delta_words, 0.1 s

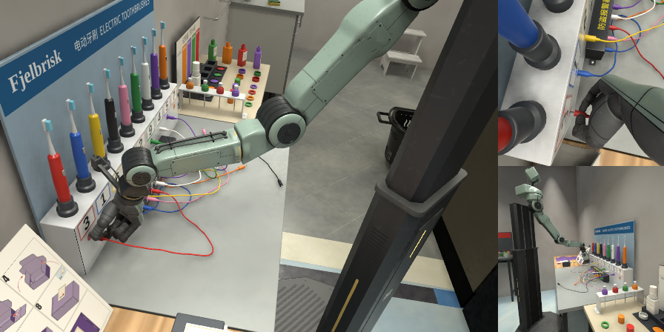R -302 751 620, -54 67 -51, 22 70 68, 0, tips 23 42 128, 25 67 131, 8 54 75, -13 52 68. Base. Camera 844, 7 60 80, 99 -11 0

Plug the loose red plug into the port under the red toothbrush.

R left 4 away 1 cw 1t504521488i504480487m500500502r500499501 B500500500
